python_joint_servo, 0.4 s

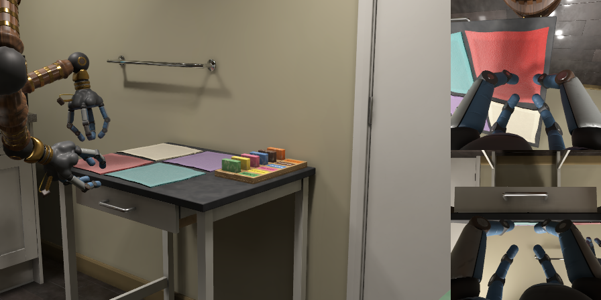R joints -58 -52 1 113 -77 -50 62, 352 -235 873, 90 0 -44, 31 71 63, 65, tips 0 -47 179, 37 0 179, 0 38 179, -38 0 178. L joints -4 10 -6 98 13 -105 -31, 599 99 919, 0 -21 -98, -71 69 -15, 49, tips 0 35 179, 34 0 178, 0 -34 178, -34 0 178. Torso joints 565. Base. Camera -784 -1778 1327, 74 64 -20, 65 -76 0
right.servo_j([-1.020, -0.903, 0.024, 1.973, -1.350, -0.880, 1.075])
right.gripper.move(0.065)
right.move_thumb(0.000, -0.047, 0.179)
right.move_index(0.037, 0.000, 0.179)
right.move_middle(0.000, 0.038, 0.179)
right.move_ring(-0.038, 0.000, 0.178)
left.servo_j([-0.067, 0.173, -0.104, 1.711, 0.231, -1.838, -0.548])
left.gripper.move(0.049)
left.move_thumb(0.000, 0.035, 0.179)
left.move_index(0.034, 0.000, 0.178)
left.move_middle(0.000, -0.034, 0.178)
left.move_ring(-0.034, 0.000, 0.178)
torso.move(0.565)
base.move(0.000, 0.000, 0.000)

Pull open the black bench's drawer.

right.servo_j([-1.020, -0.863, 0.014, 1.865, -1.441, -0.883, 1.187])
right.gripper.move(0.045)
right.move_thumb(0.000, -0.035, 0.177)
right.move_index(0.030, 0.000, 0.177)
right.move_middle(0.000, 0.030, 0.176)
right.move_ring(-0.031, 0.000, 0.176)
left.gripper.move(0.050)
left.move_thumb(0.000, 0.035, 0.178)
left.move_index(0.035, 0.000, 0.178)
left.move_middle(0.000, -0.035, 0.178)
left.move_ring(-0.035, 0.000, 0.178)
